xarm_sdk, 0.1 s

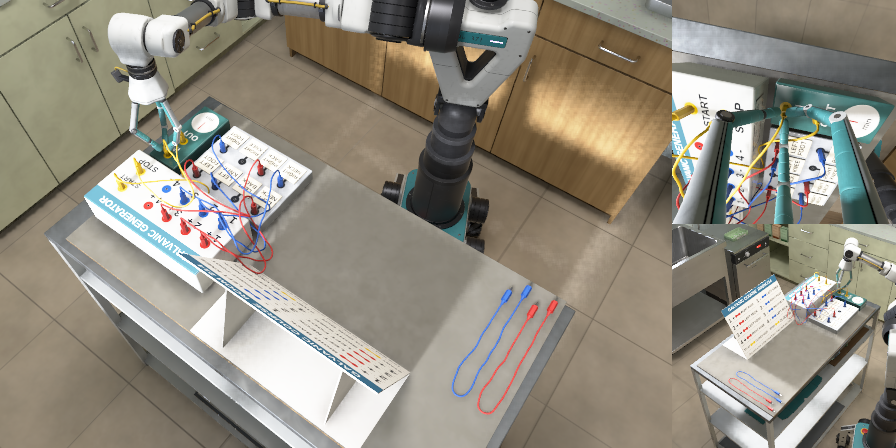R 381 -679 94, 13 4 -99, -73 68 -7, 9, tips 0 -12 199, 9 5 198, -9 5 199. Base. Camera 1186 -84 1157, -54 -12 -84, -23 97 1
arm.set_servo_cartesian([381.3, -678.6, 94.3, -176.1, 6.5, -132.6])
arm.set_gripper_position(43)
arm.move_thumb(0.0, -11.9, 198.9)
arm.move_index(8.5, 4.8, 198.1)
arm.move_middle(-9.4, 5.4, 198.6)
base.move(0.0, 0.0, 0.0)

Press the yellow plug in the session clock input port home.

arm.set_servo_cartesian([381.5, -679.0, 98.0, -176.2, 6.6, -132.6])
arm.set_gripper_position(116)
arm.move_thumb(0.0, -18.0, 200.0)
arm.move_index(16.5, 9.8, 200.1)
arm.move_middle(-16.1, 8.8, 199.7)
base.move(0.0, 0.1, 0.0)
